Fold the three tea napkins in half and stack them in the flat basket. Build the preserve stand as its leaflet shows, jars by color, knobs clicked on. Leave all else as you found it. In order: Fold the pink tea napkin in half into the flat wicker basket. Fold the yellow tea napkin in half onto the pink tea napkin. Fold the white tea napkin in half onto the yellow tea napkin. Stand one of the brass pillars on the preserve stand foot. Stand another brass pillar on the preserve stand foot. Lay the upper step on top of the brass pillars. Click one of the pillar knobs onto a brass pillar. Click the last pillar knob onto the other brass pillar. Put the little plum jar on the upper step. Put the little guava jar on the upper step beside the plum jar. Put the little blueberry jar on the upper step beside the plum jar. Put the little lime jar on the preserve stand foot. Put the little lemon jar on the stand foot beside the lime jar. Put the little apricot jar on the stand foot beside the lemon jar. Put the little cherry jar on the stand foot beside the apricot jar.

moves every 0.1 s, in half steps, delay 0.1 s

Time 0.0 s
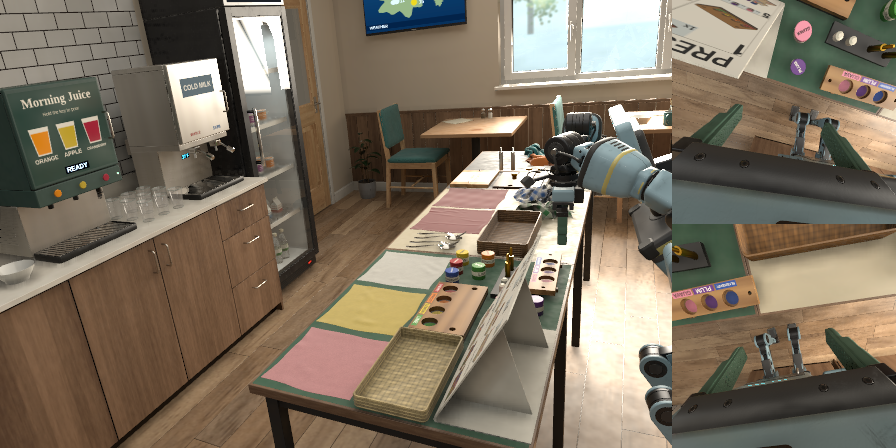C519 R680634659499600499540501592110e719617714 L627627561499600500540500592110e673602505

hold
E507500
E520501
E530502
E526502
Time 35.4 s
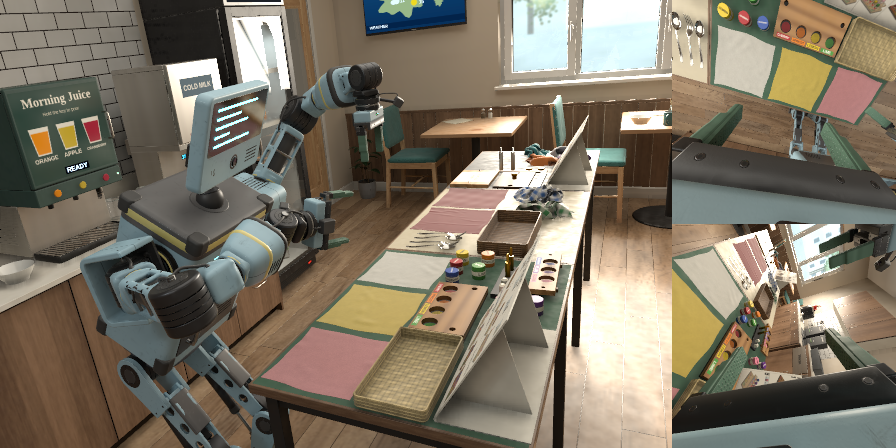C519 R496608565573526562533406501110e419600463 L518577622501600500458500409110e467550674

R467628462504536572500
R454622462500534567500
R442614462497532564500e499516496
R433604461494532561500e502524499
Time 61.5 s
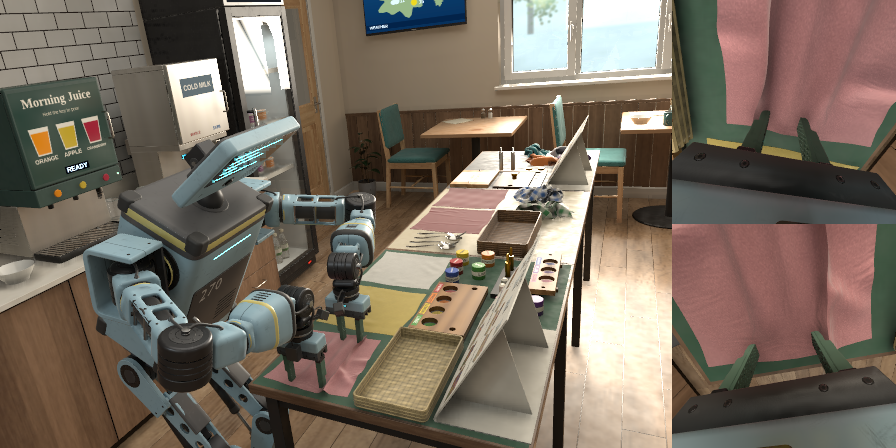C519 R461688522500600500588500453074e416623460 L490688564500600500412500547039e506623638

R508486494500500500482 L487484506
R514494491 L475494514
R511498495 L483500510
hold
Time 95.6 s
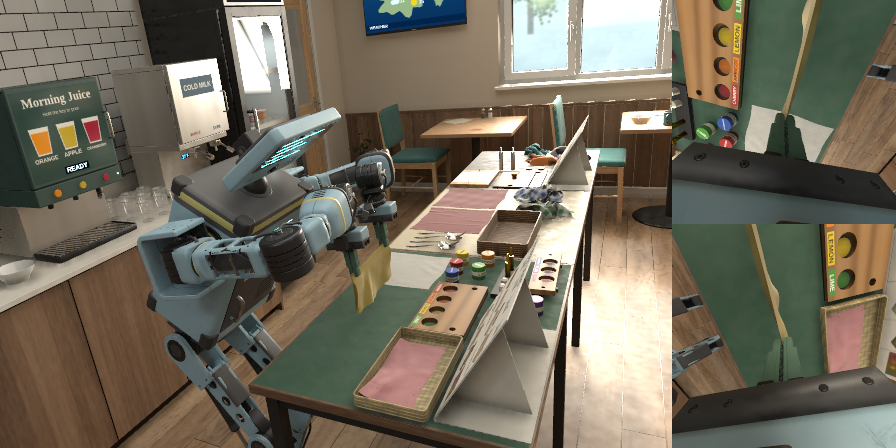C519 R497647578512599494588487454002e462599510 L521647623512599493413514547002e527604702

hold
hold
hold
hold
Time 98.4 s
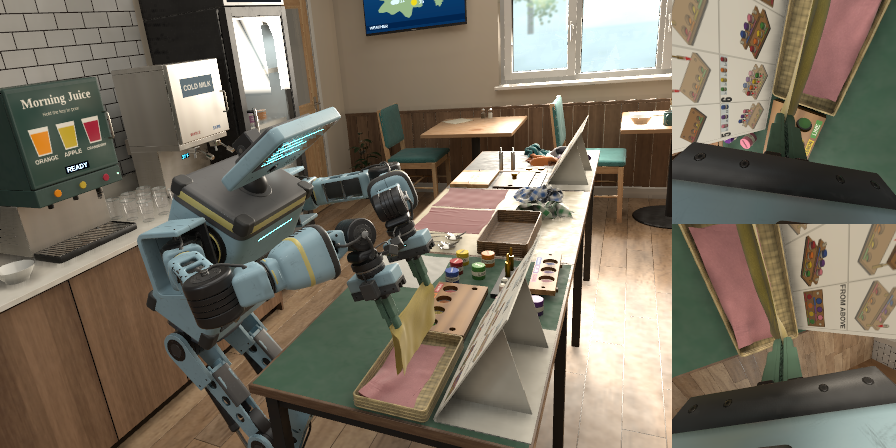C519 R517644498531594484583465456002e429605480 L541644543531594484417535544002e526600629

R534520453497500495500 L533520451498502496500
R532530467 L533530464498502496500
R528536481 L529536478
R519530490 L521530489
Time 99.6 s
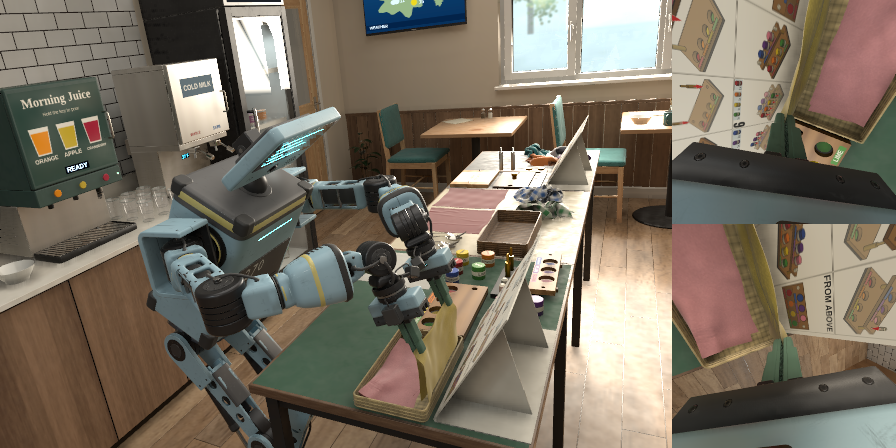C519 R525653489533593483582463457002e432610481 L550653534533593482418537544002e522606620

hold
hold
hold
hold
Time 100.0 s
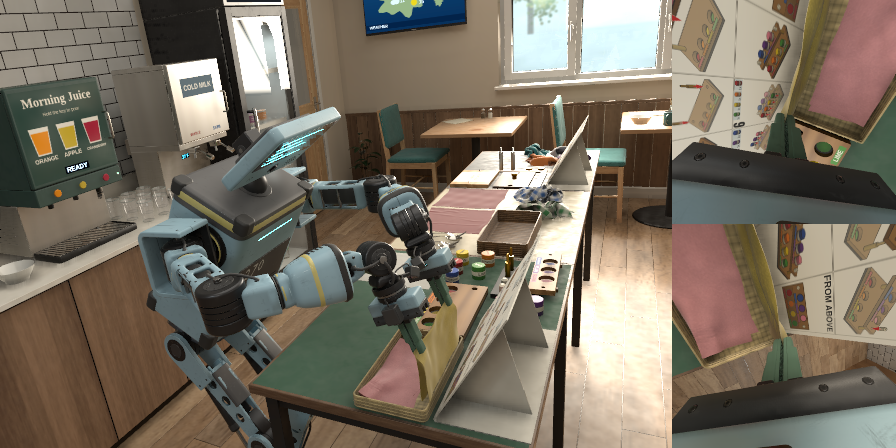C519 R525653489533593483582463457002e432610481 L550653535533593482418537544002e522606620

hold
hold
hold
hold
R496506502 L495506503
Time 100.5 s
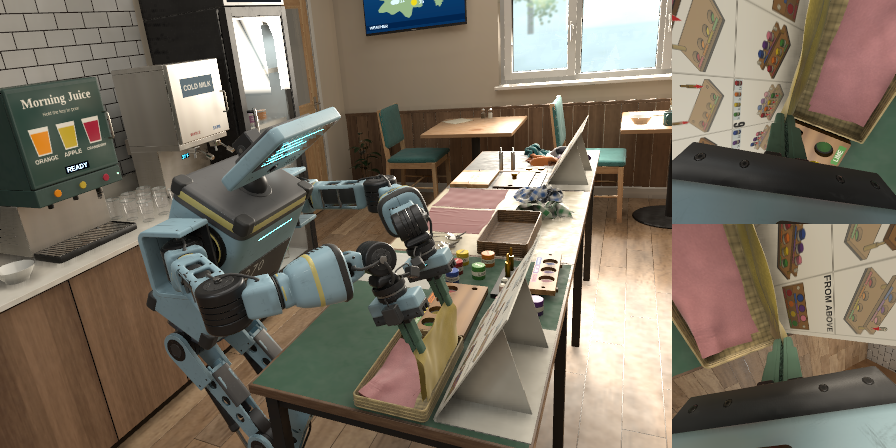C519 R525653489533593483582463457002e432610481 L550653535533593482418537544002e522606620

R491512505e493498495 L491514505e504498507
R486520508 L488520507
R482522509 L484522508
R481524510 L481522510
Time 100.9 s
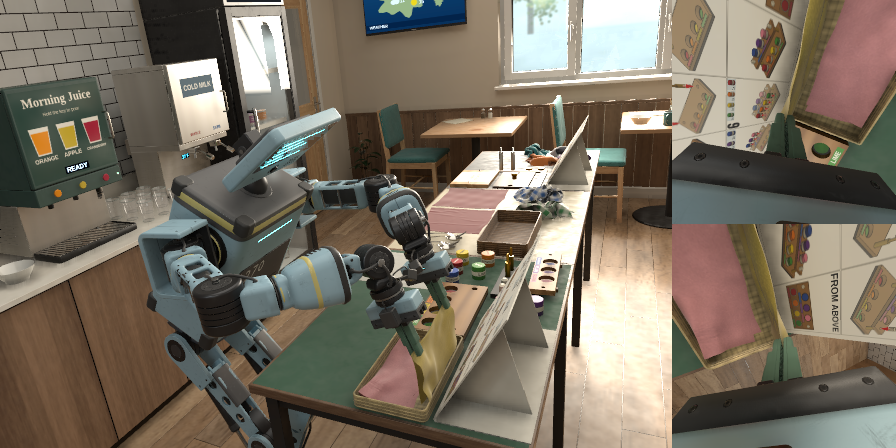C519 R523656490533593482582462457002e430611480 L547656536533593482418537544002e523607622

R479522511 L479522511
R479520511 L477522512
R476520510 L477522512
R477520512 L477520512
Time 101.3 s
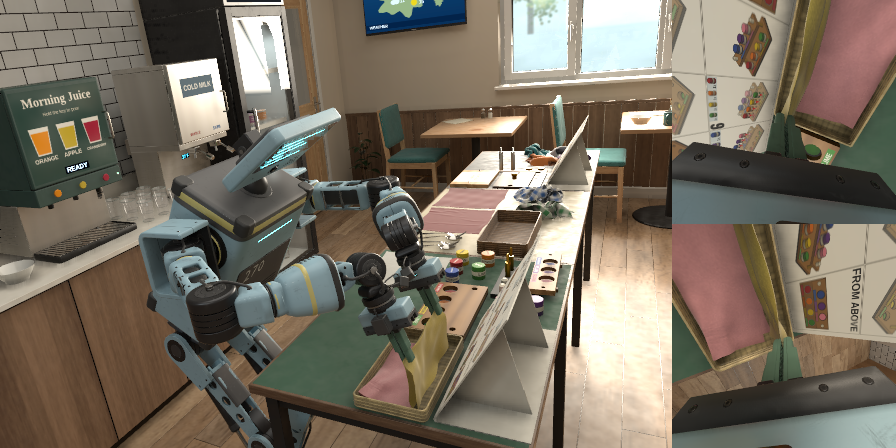C519 R518661493533593482582462457002e426613478 L543661538533593482418537544002e525609625

R477520512 L477520512
R479520511 L478520514
R479522511 L480520513
R479522511 L479522511
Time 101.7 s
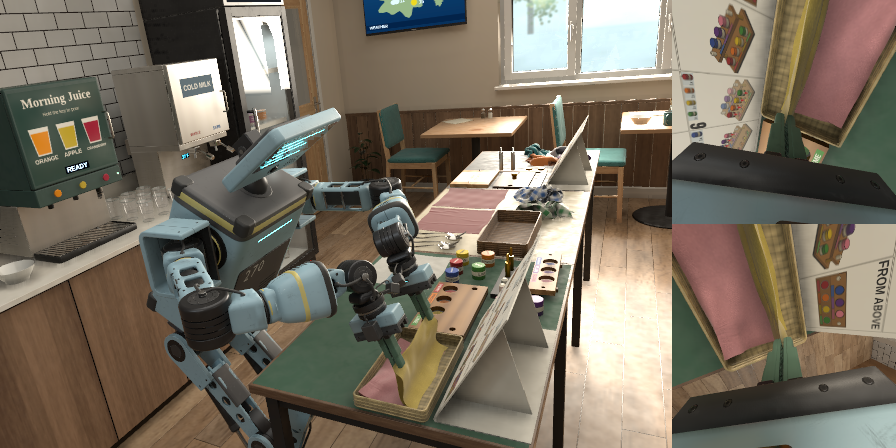C519 R514665495533593482582462457002e423615477 L538665541533593482418538544002e526611627

R479522511 L478522509
R479522511 L479522511
R479522511 L482524512
R479524511501500502500e489502497 L482524512501500502500
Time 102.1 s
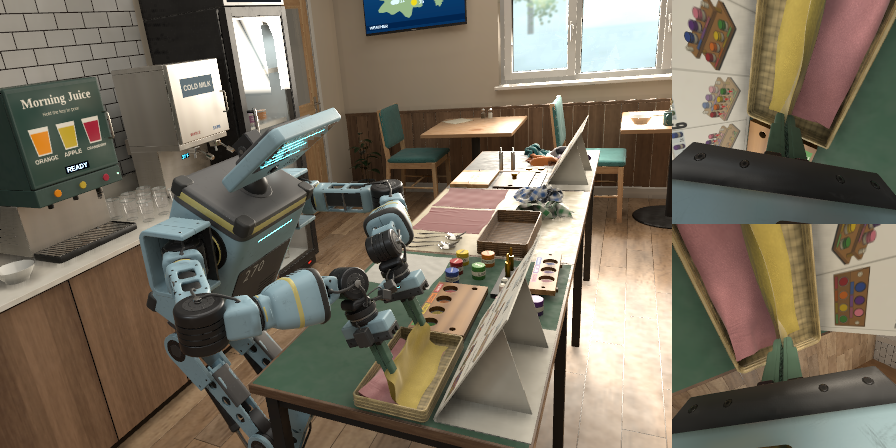C519 R509670498533593482582462457002e420617476 L533670543533593482418538544002e527613629

R479524511502500504500 L481524510502500504500
R481524510502500504500 L481524510502500504500
R481526510503500505500 L481526510502500504500e501506502
R482526509504500507500 L481526510504500507500
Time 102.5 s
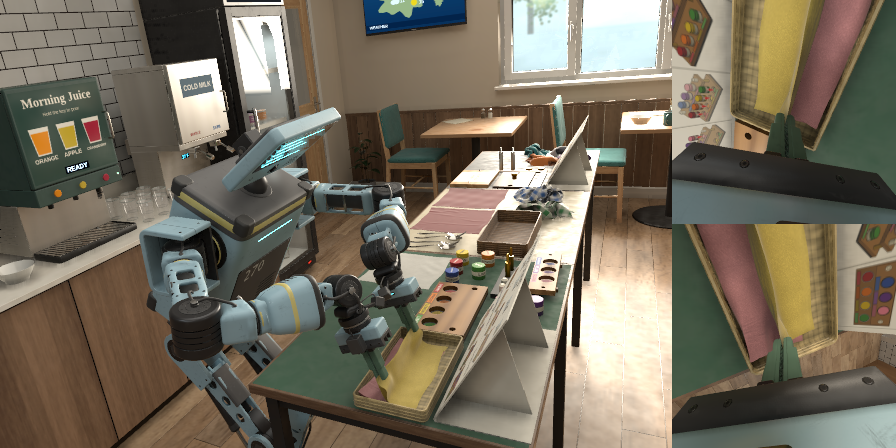C519 R504676500531594483583465456002e418619475 L529676546531594483417535544002e527615629

R481526510505500509500 L480526509505500509500
R482524509505500509500 L481524508506500511500
R484520508505500509500 L484520508506500511500
R488516507505500509500 L488516507504500507500
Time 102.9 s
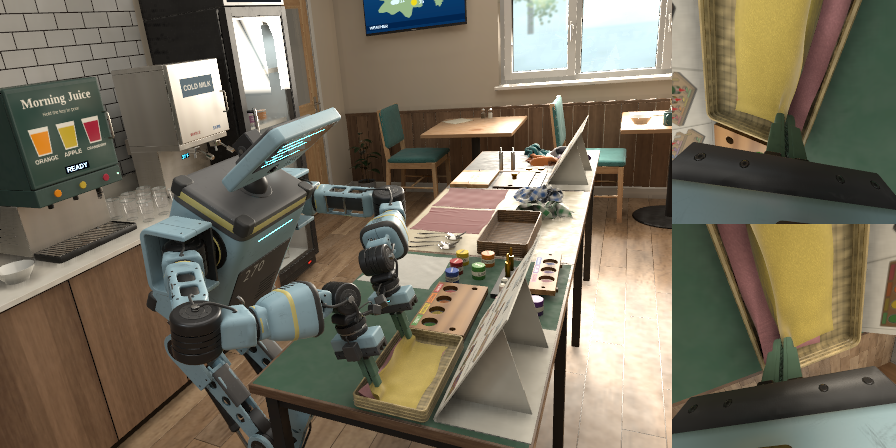C519 R500681502525596487585472455002e418620475 L525681548524596487415528545002e527618629

R493512504 L493512504503500505500
R496506502502500504500 L496506502
hold
hold
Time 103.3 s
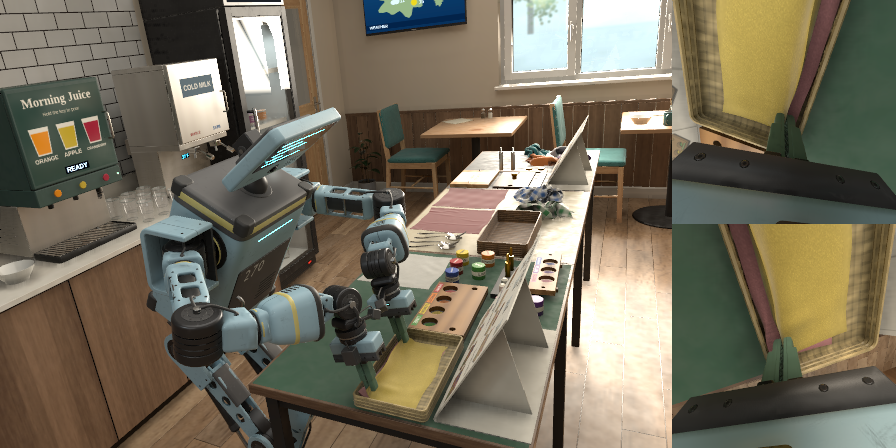C519 R499683503521597489586476454002e419621476 L523683548521597489414524546002e527619629

hold
R498502501 L498502501501500502500
R498504501501500502513 L498502501502500504513
R503502496 L504502498
R509500495501500502500 L509500495
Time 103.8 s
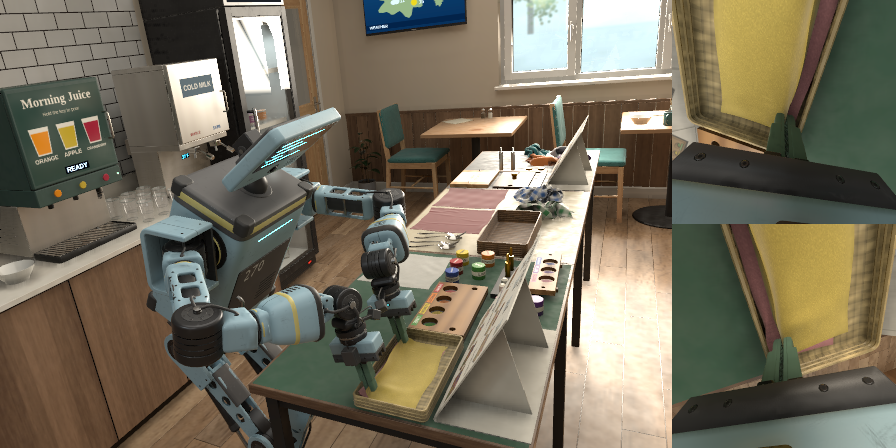C519 R499684503520597489586477454014e419621476 L523683548520597489414522546013e527620629

hold
R502498499 L502498499
R500494500 L500496500
R500492500 L500492500
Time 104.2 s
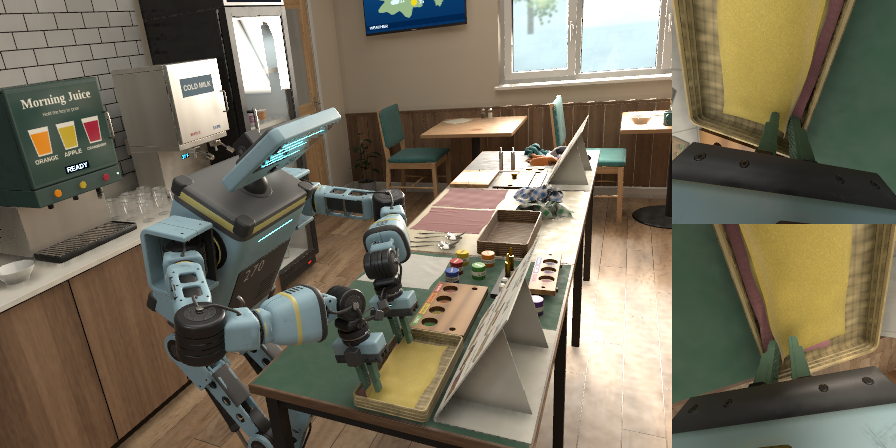C519 R500683502520597489586478454015e420621476 L524683548520597489414522546015e527620629

R500486500 L499486503
R498478501 L499478503
R496468502 L498468501
R495462503500500500506 L496462502500500500506
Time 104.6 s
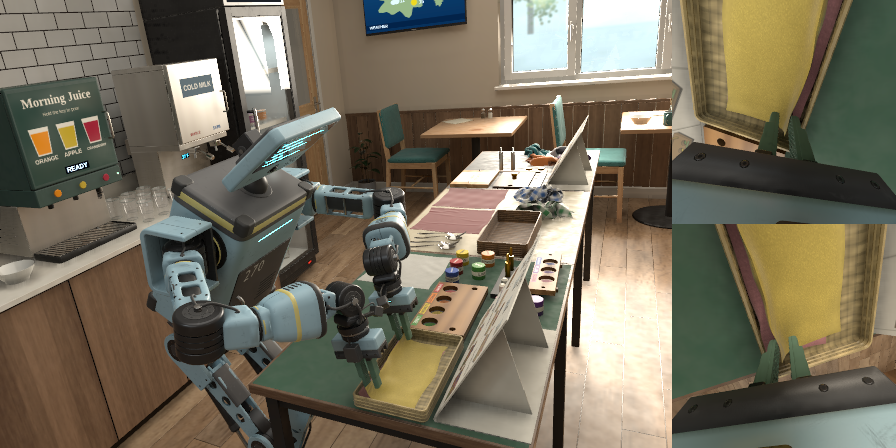C519 R500679503520597490586478454015e419619476 L524679548520597489414522546015e527617629

R491458509502500504500 L491458509502500504500
R489456517504500507515e508474502 L487456518504500507515
R486452533506500511500 L484452534506500511500
R483454550507500512504 L483454550507500512504
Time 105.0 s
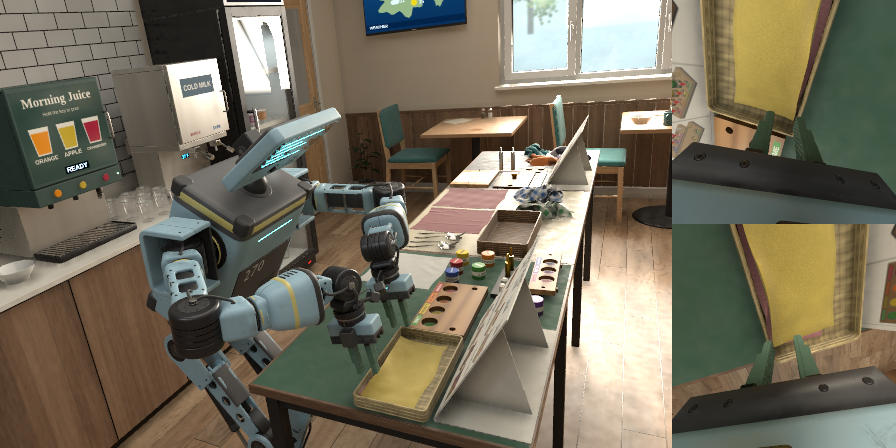C519 R497670506517598491587481454031e420614476 L522670551516598491413519546031e529613632

R489472569503500510500 L488472567505500509500e520480551
R494492582503500505503 L496492582504500507503
R498502590503500505500 L498502590503500505500
R499506591503500505504e559496530 L500504593505500504504
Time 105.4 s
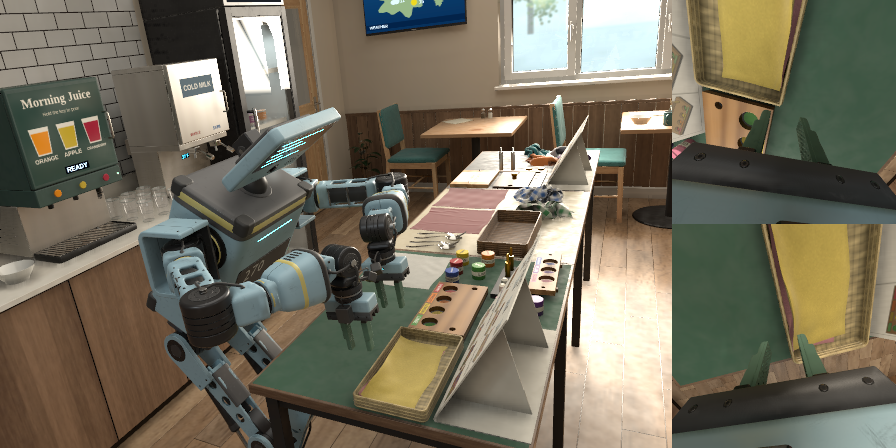C519 R495665522511599495588488453038e429613479 L520665567510599494412512547038e534611647

R500506590503500505500e557496531 L500506590505500504500
R500506590502500504503e560500536 L500508590503498505503
R500508593503500505500e559504539 L499508591503498505500
R500506593503500505504e559504543 L499506591503500505504
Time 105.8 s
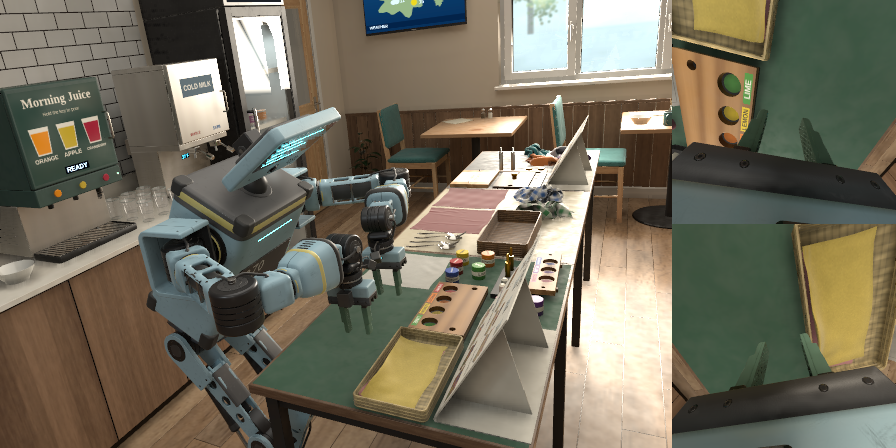C519 R495666542507600496588492453045e443613487 L519666587507600496412508546045e536612666

R500504590504500503500e557504547 L499506591503502505500
R499506591502500504503e556506550 L499506591503500505503
R499506591503500505500e558506558 L500504590505500504500
R500506590503500505503e553506558 L500506590505500504503
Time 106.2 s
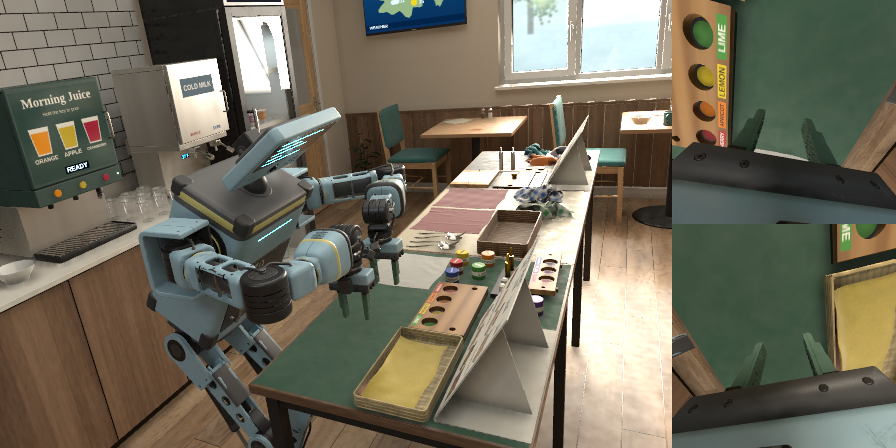C519 R495668562503600498588496453052e455614499 L519667607504600498412504547052e533613686

R500504581504500503500e543504556 L500506581503500505500
R501504570503500501500 L499504571
R500506552501500502500 L499504553502500504500
R499504537502500504500 L498504535
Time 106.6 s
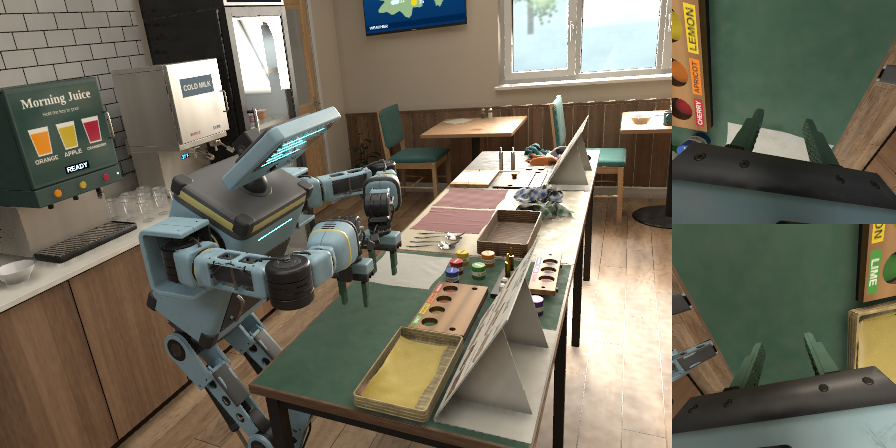C519 R495669579501600499588499453055e464615510 L519669625501600499412501547055e528613702

R500500518 L502500517
L500500504
hold
hold
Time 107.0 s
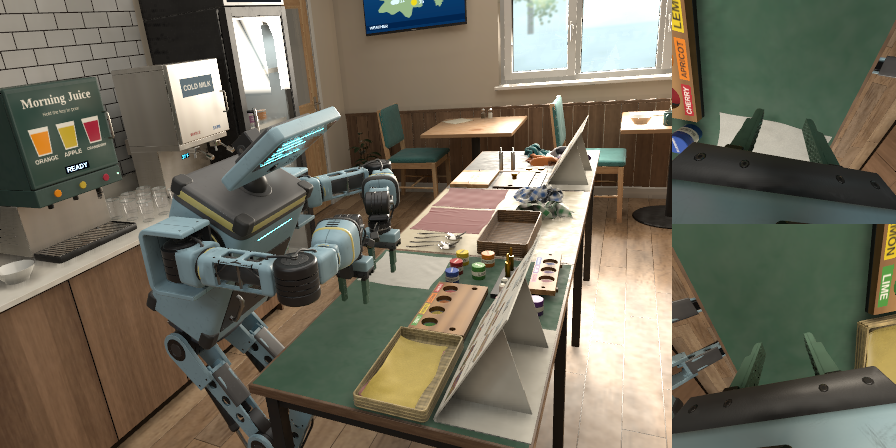C519 R495669583500600500588500453055e465615512 L519669628500600500412500547055e526613704

hold
B500502500
B500506500
B500510500
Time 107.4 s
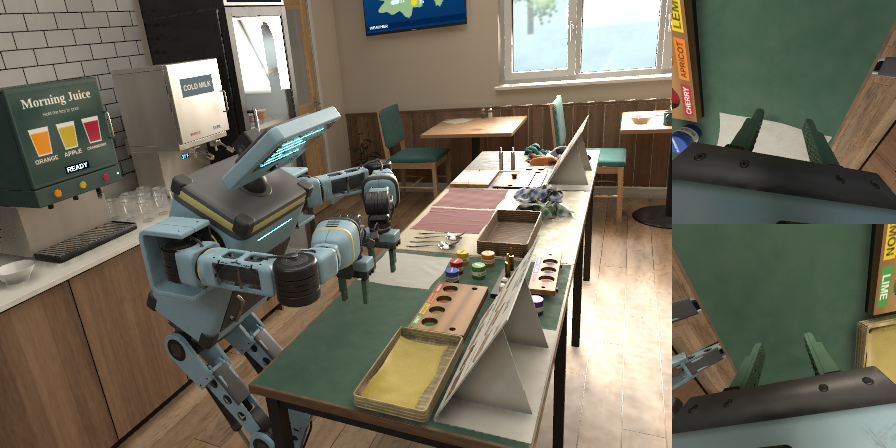C519 R496669583500600500588500453055e465615513 L519669628500600500412500547055e527613705

B500515500
B500519500
B500522500
B500526501
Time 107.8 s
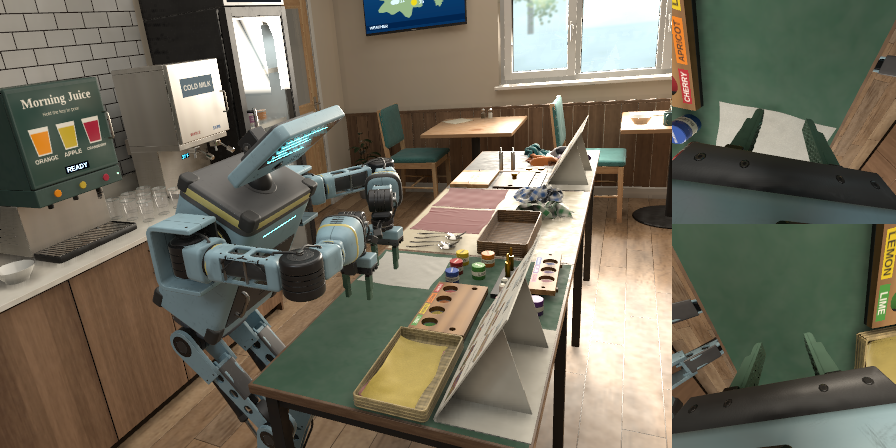C519 R499669591500600500588500453055e469615520 L523669636500600500412500547055e531613712

B500529501
B500531500
B500533500
B500535500
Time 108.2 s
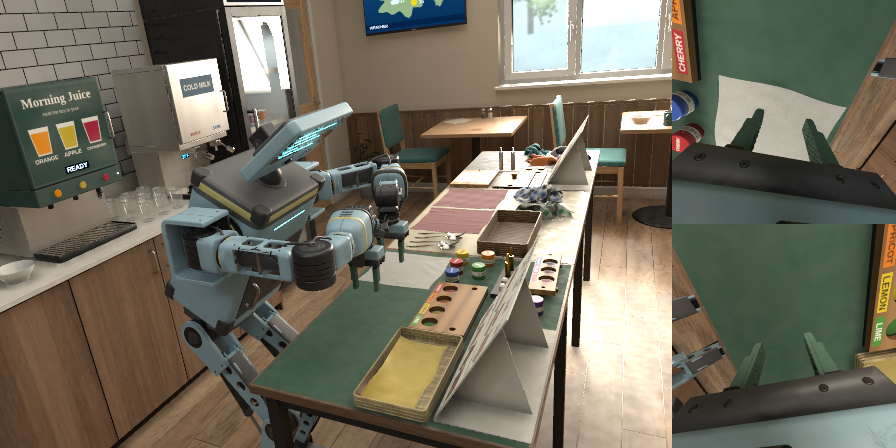C519 R506669603500600500588500453055e475615532 L529669648500600500412500547055e537613724

B500536501
B500537501
B500538500
B500537500
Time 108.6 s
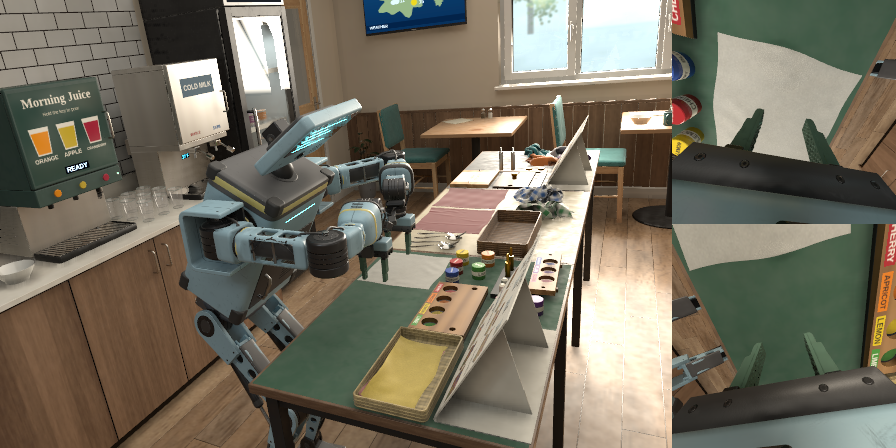C519 R514669618500600500588500453055e483615547 L537669663500600500412500547055e545613739

B500536500
B500535501
B500533501
B500531500
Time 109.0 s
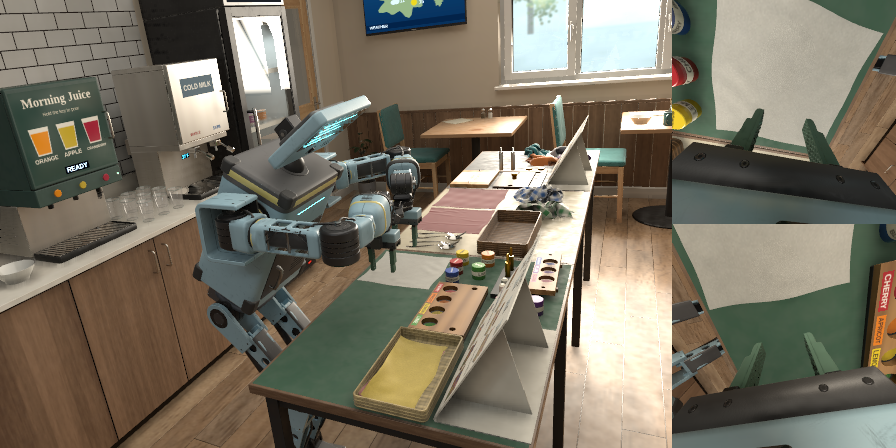C519 R521669632500600500588500453055e491615560 L545669677500600500411500547055e552613753

B500528500
B500525500
B500522500
B500518500
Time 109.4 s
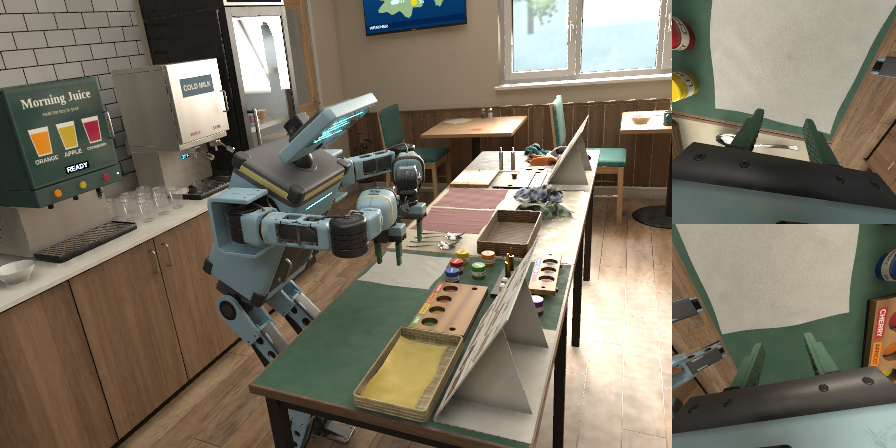C519 R526669642500600500588500453055e496615570 L550669687500600500412500547055e557613763

B500514500
B500509500
B500505500
hold
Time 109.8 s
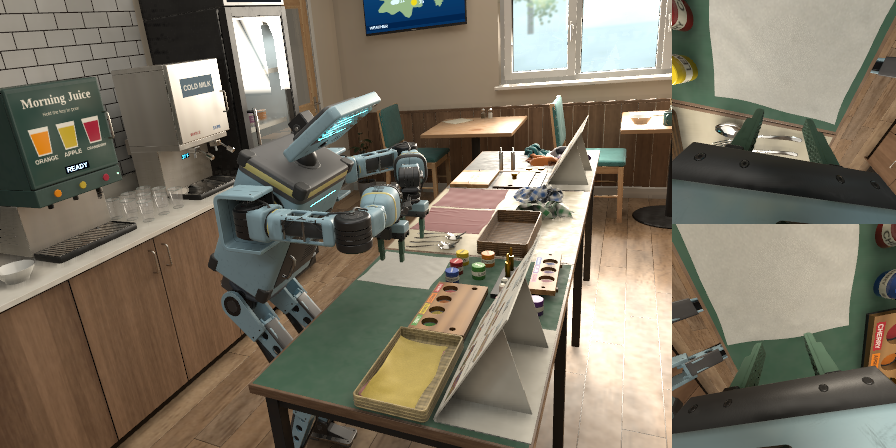C519 R528669646500600500588500453055e498615574 L552669691500600500412500547055e559613767

hold
R499528498 L503530496
R498556496 L504558495
R498562496 L504562495
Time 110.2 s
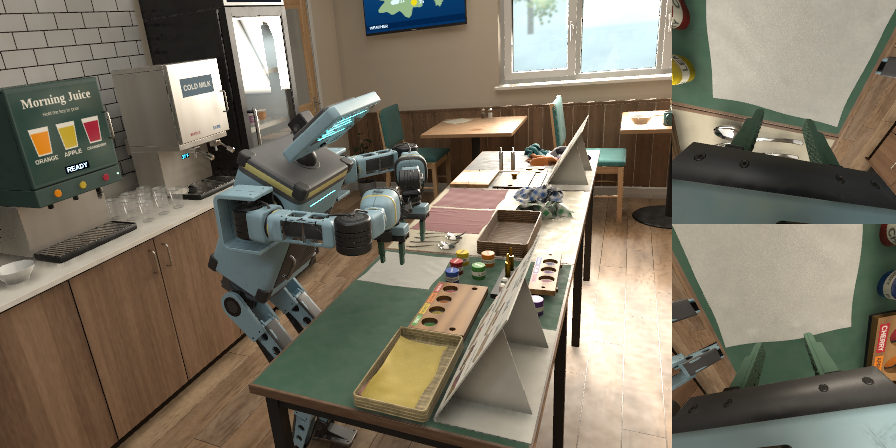C519 R528675645500600500588500453055e498619574 L552675690500600500412500547055e559616766

R498550496 L504550495
R496540497 L503540496
R498532496 L503530496499500498500
R499520498 L503520496
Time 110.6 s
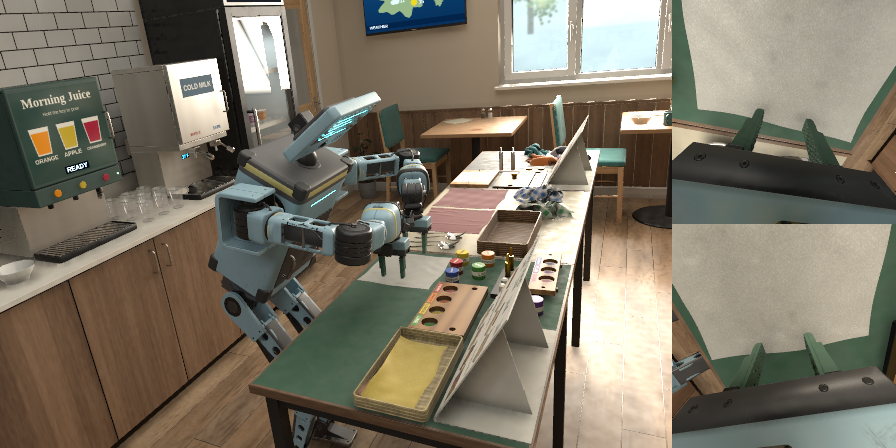C519 R528685644500600500588500453055e497624574 L553685689500600500412500547055e560620765

R500512500 L502514499
R498512501 L500510500
R498512501 L500510500
R500510500 L500510500
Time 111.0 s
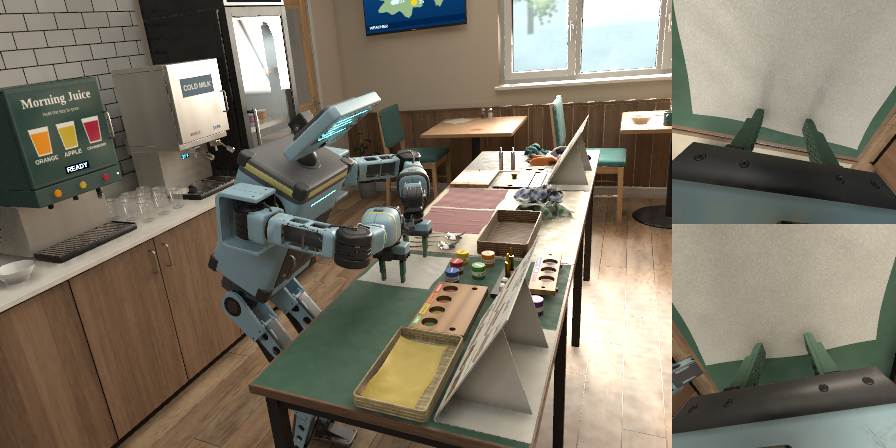C519 R528687644500600500588500453055e497626574 L553687689501600500411501547055e560622765

R502508499 L500508500
L500506500
R500506500 L500506500
hold
hold
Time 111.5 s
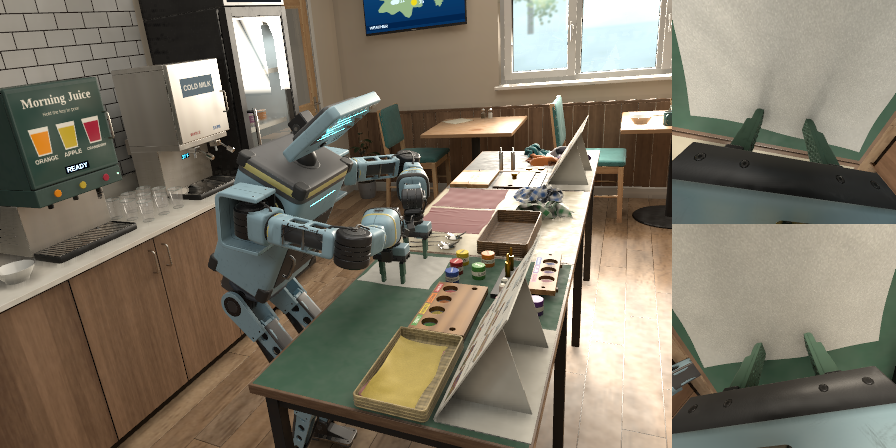C519 R528688644500600500588500453055e497626574 L554688689501600500411501546055e560622765

R500506500500500500497 L500506500500500500496
hold
hold
R502506499
R502506499500500500494 L500506500501500502495
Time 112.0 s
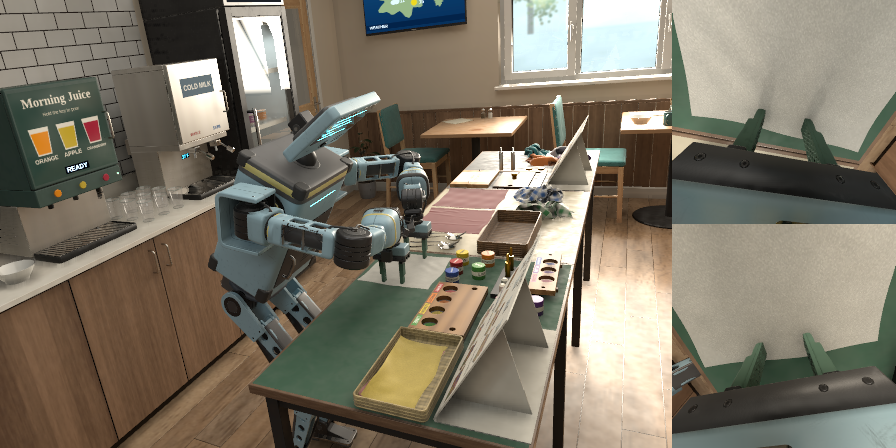C519 R528688644500600500588500453053e497626574 L553688689501600500411501546051e560622765

hold
hold
hold
R502506499500500500496 L500506500500500500497
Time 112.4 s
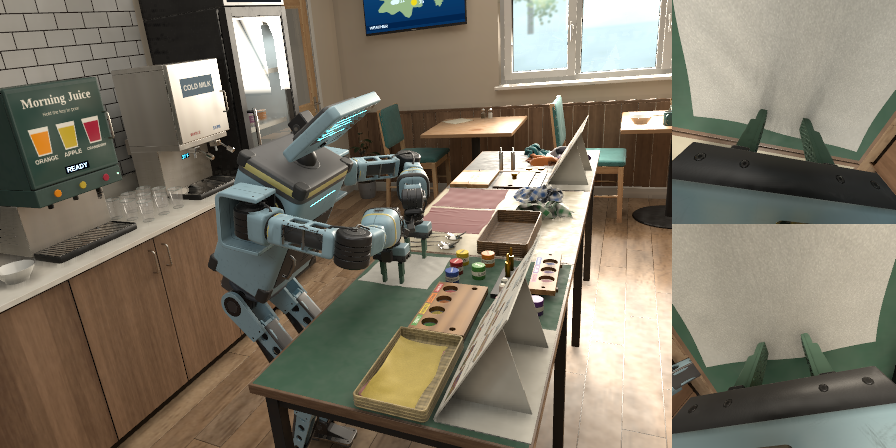C519 R528688644500600500588500453047e497626574 L554688689501600500411501546046e560622765

hold
hold
R500506500500500500495 L498506501499500503495
hold
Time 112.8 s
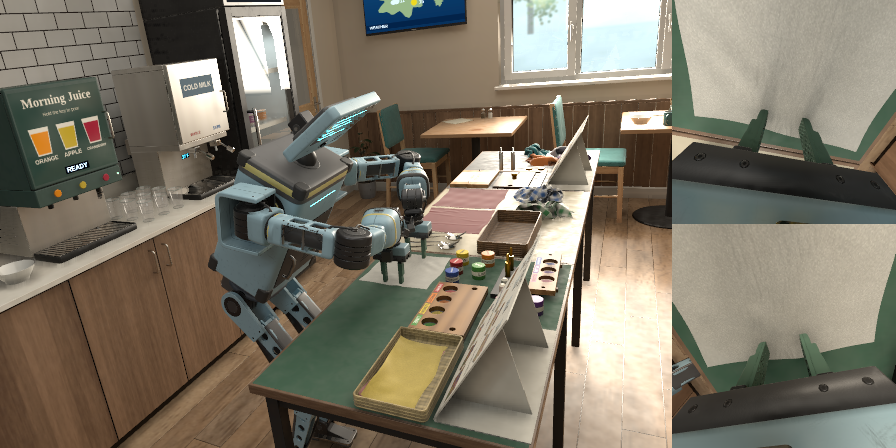C519 R528688644500600500588500453039e497626574 L554688689501600500411501546040e560622765

hold
R502506499500500500496 L498506501500500500495
hold
hold
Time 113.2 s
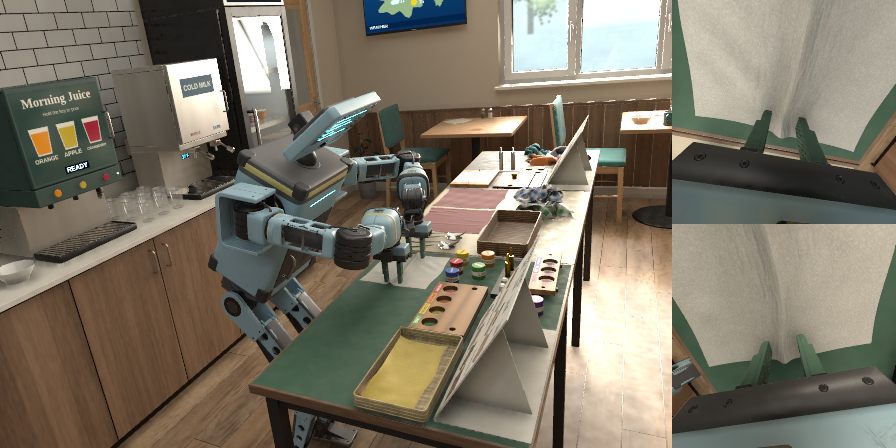C519 R528688644500600500588500453036e497626574 L553688689501600499411501546035e560622765

R500506500500500500495 L500506500501500502496
hold
hold
R502506499501500502496 L500506500500500500496
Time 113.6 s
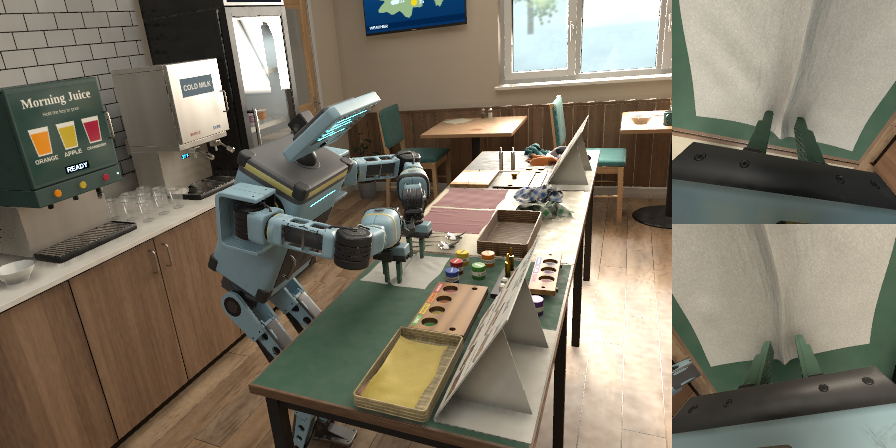C519 R528688644500600500589500453031e497626574 L553688689501600500411501546031e560622765

hold
R500508500500500500500
hold
hold
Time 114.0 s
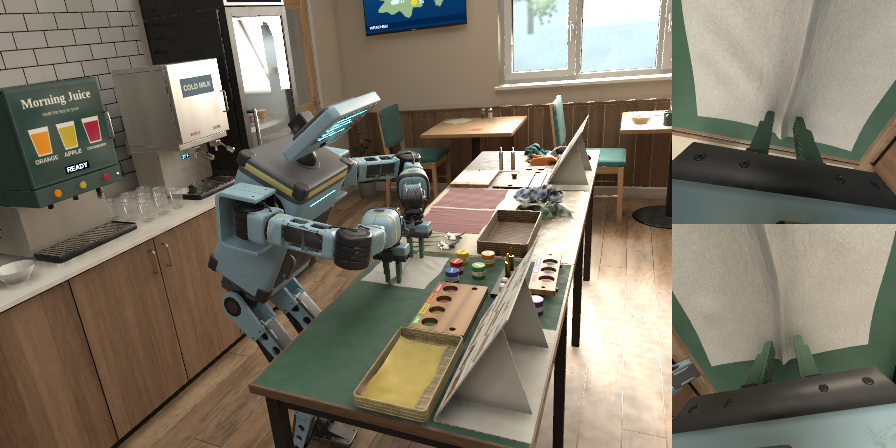C519 R528688644500600500588500453028e497626574 L554688689501600500411501546027e560622765

R500506500500500500494 L498506501501502502494
hold
hold
R501506497501500502495 L499506503500500500495
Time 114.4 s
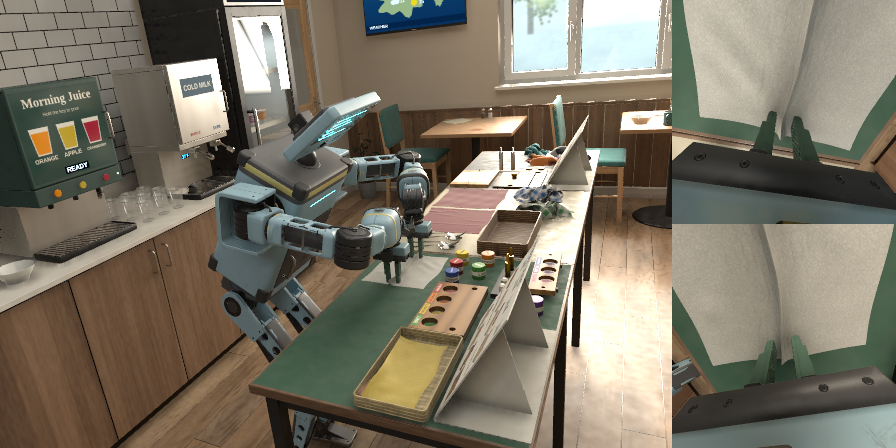C519 R528688644500600500589500453022e497626574 L554688689501600500412501547022e560622765

hold
hold
R500508500500500500495 L500506500501500502494
hold
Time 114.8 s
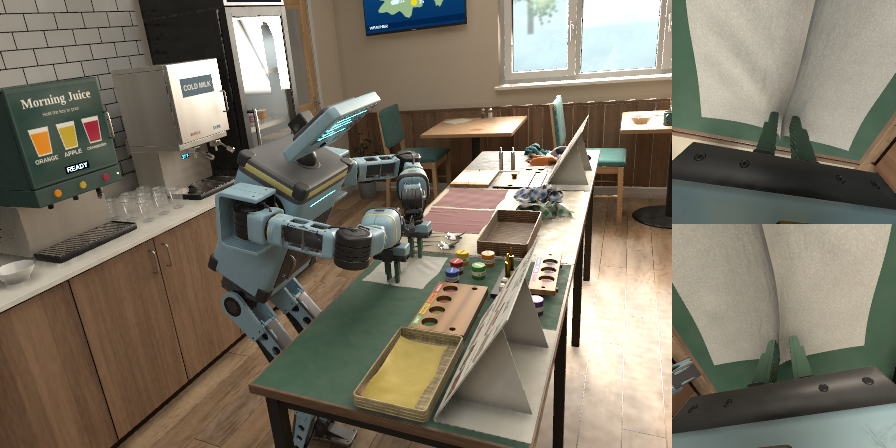C519 R528688644500600500589500453013e497627574 L553688689501600500412501547012e560622765

hold
R500506500500500500494 L500506500500500500494
R500506500500500500494 L500506500500500500494
hold
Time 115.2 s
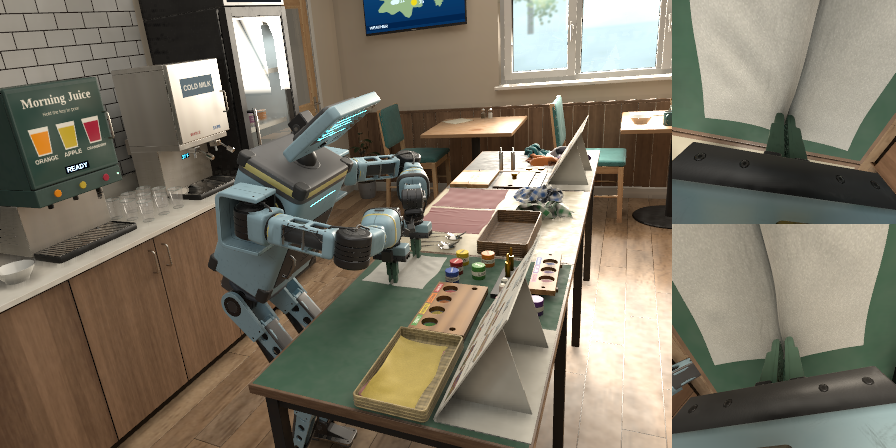C519 R528688645500600500589500454005e497627574 L554688689501600500412501547002e560622765

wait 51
R501496497 L497496504
R501484497e502484499 L497484504e500486504
R504468498500500500495 L500468500499500503495e501478502
R504458498 L500456500
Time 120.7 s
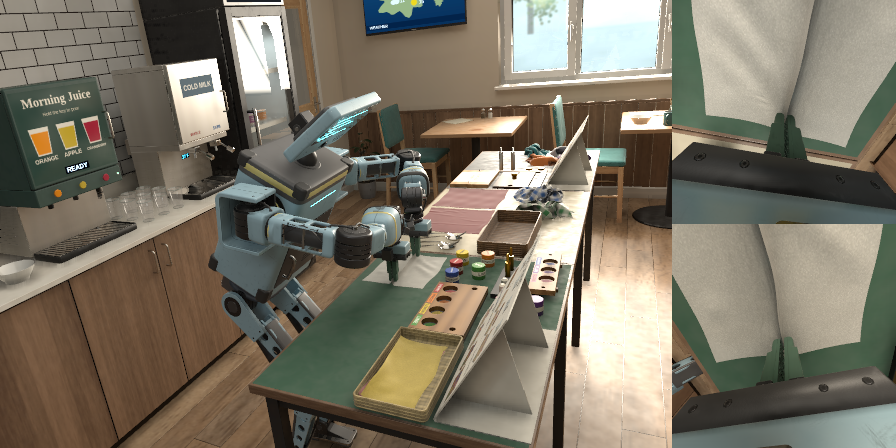C519 R528684644500600500588500453002e497624574 L553684689500600500412500547002e560620765

R503456496 L500454500500500500500
R504454498 L500454500
R503456496 L499456498
R502456495 L501456497
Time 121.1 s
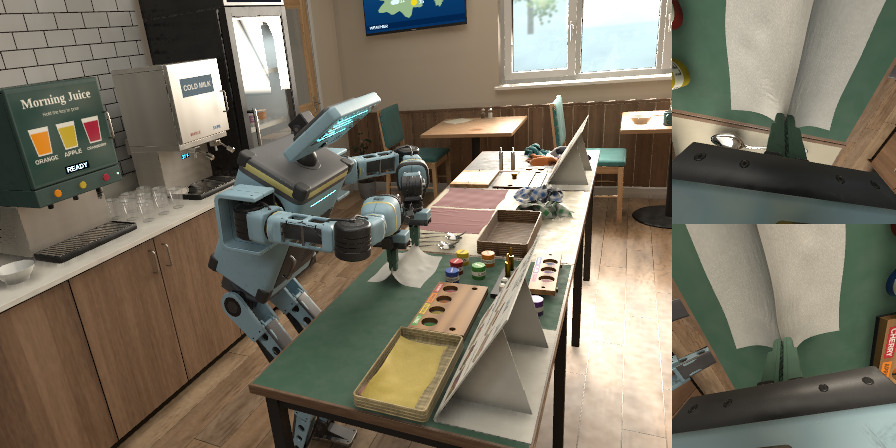C519 R529674644500600500589500454002e497619573 L553674689500600500412500547002e560616766

R503456492496500497500 L502456495499500498500
R504456491495500496500 L503456492497500495500
R503456492497500495500e496466493 L503456492496500493500
R503456489496500493500 L502456490497500495500
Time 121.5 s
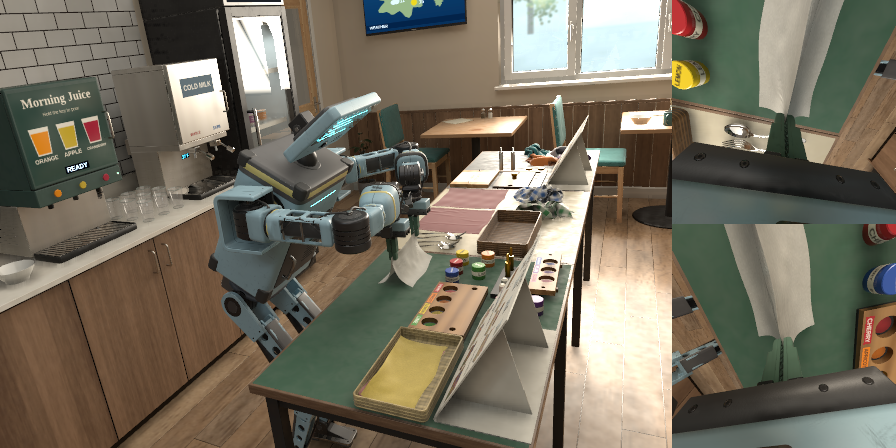C519 R529664642503600498589496454002e497612572 L554664688504600498412504547002e560612765

R503456489496500493500 L501458488499500494500
R503458489497500495500 L503458489498500492500e503476494
R502458487497500495500 L503456489496500493500e501472493
R503458489496500493500 L503456489497500495500
